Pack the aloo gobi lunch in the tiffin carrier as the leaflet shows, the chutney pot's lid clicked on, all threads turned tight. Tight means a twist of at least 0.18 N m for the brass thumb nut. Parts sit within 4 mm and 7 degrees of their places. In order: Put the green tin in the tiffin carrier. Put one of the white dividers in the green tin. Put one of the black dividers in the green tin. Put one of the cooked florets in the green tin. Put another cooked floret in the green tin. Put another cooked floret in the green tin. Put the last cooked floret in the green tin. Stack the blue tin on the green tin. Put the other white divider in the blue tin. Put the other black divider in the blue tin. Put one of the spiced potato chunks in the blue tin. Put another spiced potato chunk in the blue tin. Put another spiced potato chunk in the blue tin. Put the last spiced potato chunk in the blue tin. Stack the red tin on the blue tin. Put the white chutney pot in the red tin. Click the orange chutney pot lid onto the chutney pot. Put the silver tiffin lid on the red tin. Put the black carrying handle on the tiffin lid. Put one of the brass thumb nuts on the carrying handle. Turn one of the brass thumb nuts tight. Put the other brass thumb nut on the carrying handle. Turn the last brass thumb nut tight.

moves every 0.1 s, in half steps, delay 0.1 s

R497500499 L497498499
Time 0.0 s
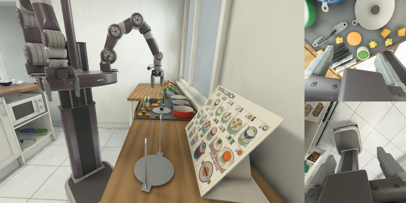C518 R403543391499600501429500430094e376426414 L509554521500600500429500429094e470440509

R497494499 L497492499
R497480499e498482501 L497478499e500482500
R497466499e502466499 L497464499e500466500
R497460499e503460498 L497460499e503460501
R497468499e503466498 L497468499e503468501
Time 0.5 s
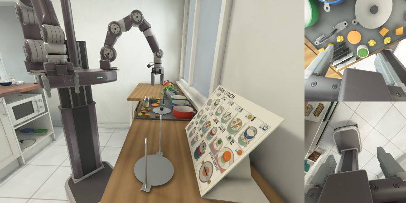C518 R403538391499600501429500430094e375422414 L509549521500600500430500429094e470436509

R499482498 L497482499e503484501
hold
hold
hold
hold
L497498499 B503500497
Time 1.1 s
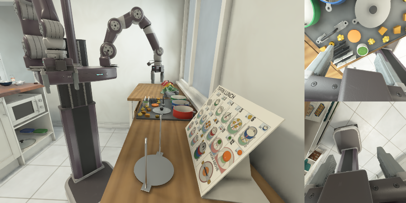C518 R404534391499600501429500430094e376418414 L509546521499600500430499429094e470431509

B514500486
B528499472
B536498463
B535498464
B525498475
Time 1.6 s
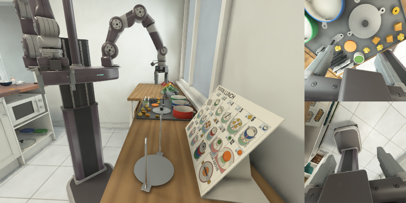C518 R404534383499600500424500435094e378418406 L518546504500600499424499434094e480431495

hold
hold
hold
R496498505
L508502490
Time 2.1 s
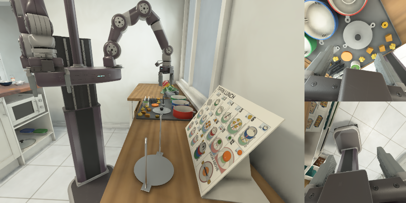C518 R403534377500600500421500439094e378417403 L523546493500600499422500438094e484431486

hold
hold
hold
hold
hold
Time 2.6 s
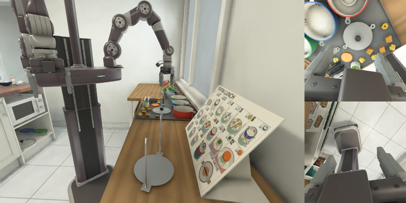C518 R404535375499600501421500439094e379418402 L524546492499600500422499438094e485431486

L512514525500496500460
L528532551500492500460
L536546567500490500460
L541550578502488499462
L540550584501488497500
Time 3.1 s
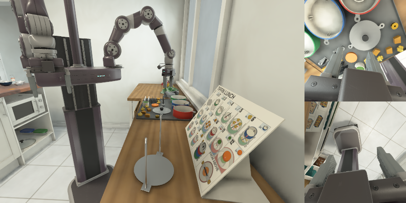C518 R404534376499600501421500439094e379418402 L529552502499600499425499434048e490438492

L540550584501488497500
L539548582503488498500
L540548584503486498500
L541550581501486497500
L538546573501488497500
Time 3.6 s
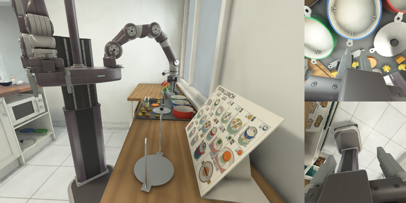C518 R404534376499600501421500439094e379418402 L541567524499600499433499426020e500456506

L527534557503492498500
L517522539503494498500
L508508519
hold
hold
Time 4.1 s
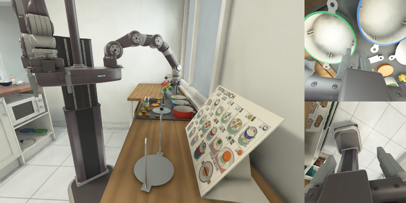C518 R404534376499600501421500439094e379418402 L547576538500600499439499421020e503470513

hold
hold
hold
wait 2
L497496499
hold
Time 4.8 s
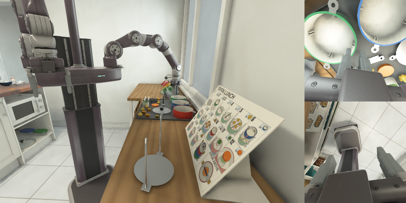C518 R404534376499600501421500439094e379418402 L548575538500600500439500421020e503470513

hold
hold
R523500487502480496500 L499520498
R550502474505460489500 L501542497
R569502463505446487500 L501550497
R577502460504438485500 L501542497
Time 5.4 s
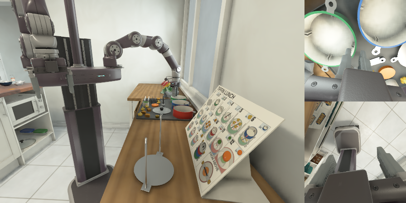C518 R409535373503600503431504428094e382419399 L548580538500600500439500421020e504474514

R581502459505436482500 L498532497
R578502459503436479500 L497520499
R578500459500436478500 L496508501
R578500459497436478500 L496500501500500500480
R581500459496438476500
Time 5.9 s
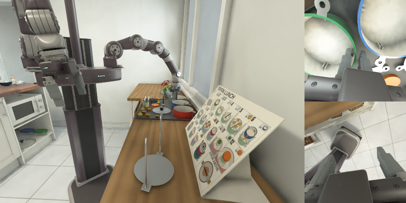C518 R431535362514598512485514402094e391427389 L548588537500600500439500421020e505481514

R580500461495440475500 L497492499
R575500461493442476500 L497464499
R569500463493446476500 L498428501
R551500472494460480500 L496400498501502497500
R531498481494474485500 L493390490
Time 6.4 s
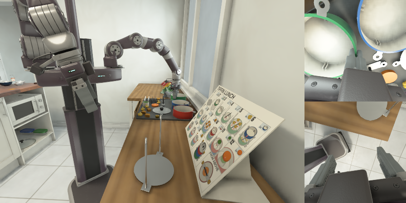C518 R453536351526595519543506410094e401438379 L548581537500600500439500421004e504474513

R513496491496486491500 L484396470500506500500
L477410448499512503500
L468434425498516501500
L462458408498520501500
L458472398500520500500
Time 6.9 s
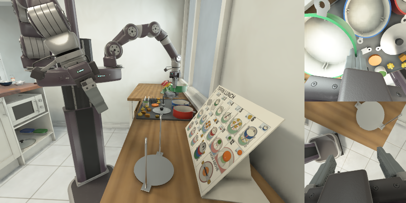C518 R458536349530593520554501416094e402440377 L544557526501600500433500426004e497451505

L456480397500520500500
L455484395498522501500
L456484397498522501500
L456484397498522501500
L455484395498522501500
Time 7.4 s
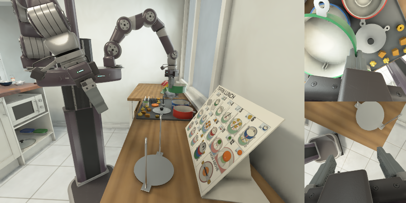C518 R458536348530593520554501416094e402440377 L533552498501600500419501441004e491438489

L455484395498520501500
L456484397500520500500
L456484397498522501500
L456484397497522499500
L456484397497522499500
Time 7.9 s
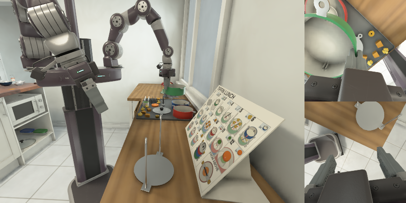C518 R458536348530593520554501416094e402440377 L522548470500600501409500458004e484432473

L455484398498520501500
L454484396498520501500
L456486397497522499500
L458484395497522499500
L456484397497522499500
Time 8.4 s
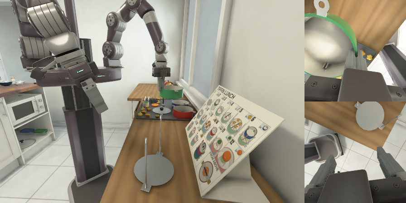C518 R458536348530593520554501416094e402440377 L511545442500600500403500477004e476429458

L456484397498522501500
L456484397498522501500
L455484395497520499500
L456484397497520499500
L456484397500522500500
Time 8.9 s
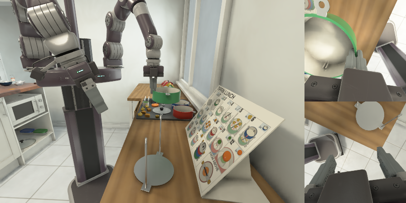C518 R458536348530593520554501416094e402440378 L500541413500600500400500497004e468429445

L458484398497522499500
L459486400497520499500
L460486406497520499500
L469488426497516499500
L478492450497510499500
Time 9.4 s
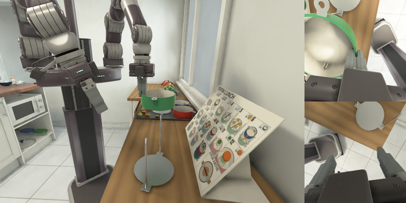C518 R458536348530593520554501416094e402440378 L489538386500600500401500516004e462434431

L487494477
hold
L498496501
hold
hold
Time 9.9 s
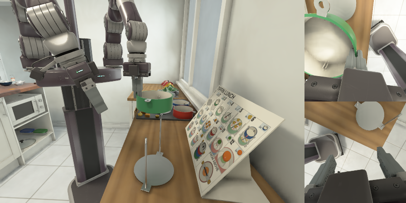C518 R458536348530593520554501416094e402440378 L486537379500600499402500520004e461436428

hold
hold
hold
hold
B504497500
B513489500
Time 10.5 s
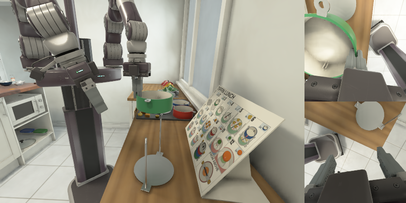C518 R458536348530593520554501416094e402440378 L486538379500600499402500520004e461436428

B525480500
B533473500
B535471500
L498500494502502499500 B531474500
R498494508500500500500 B521483500
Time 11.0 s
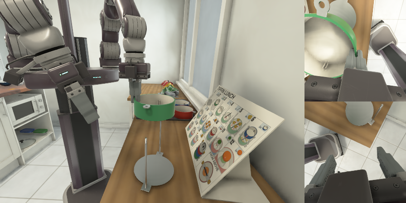C518 R457536330530593520554501416094e402440360 L486538361500600500402500520004e460436410

hold
hold
hold
hold
hold
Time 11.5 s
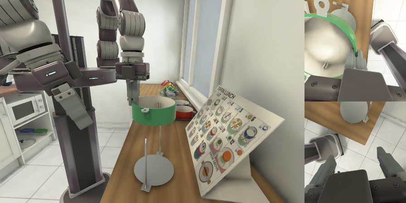C518 R457535326530593520554500416094e401439354 L485537357500600499402500521004e460435404

hold
hold
hold
hold
hold
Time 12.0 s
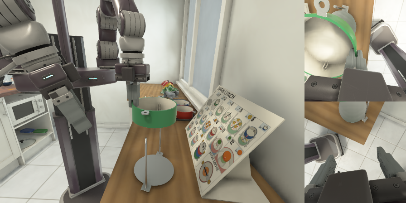C518 R457536324530593521554501416094e401440353 L485538355500600500402500521004e460436404

L500520500
L499544496
L499554496
L498552501
L498540504
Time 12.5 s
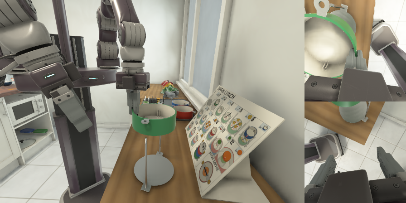C518 R457536324530593520554501416094e402440353 L486546354499600500402499521004e462441401

L498524504
L498510504
hold
L498498501
hold
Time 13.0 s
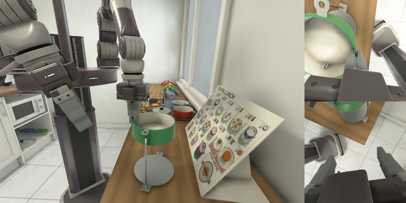C518 R457536324530593520554501416094e402440353 L485553355500600500402500521004e463445398

L500500500
L502508499501500497500
L503518498
L502522499
L501522502
